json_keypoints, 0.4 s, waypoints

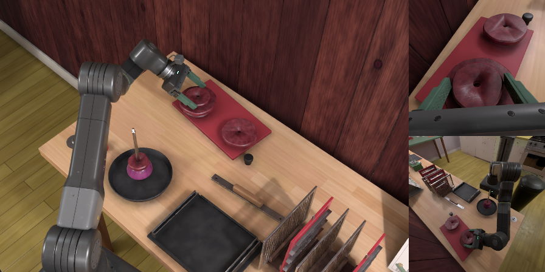R 756 109 74, 22 -74 -64, -96 -29 0, 88. Base. Camera -244 -587 1420, 51 34 -79, 56 -83 0
{"arm": {"points": [729.3, 197.5, 150.4, 807.9, 124.9, 73.7, 704.3, 93.6, 73.6]}, "base": [0.0, 0.0, 0.000]}

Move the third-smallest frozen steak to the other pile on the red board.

{"arm": {"points": [728.6, 196.8, 151.0, 799.3, 122.0, 74.2, 712.3, 95.7, 73.6]}}
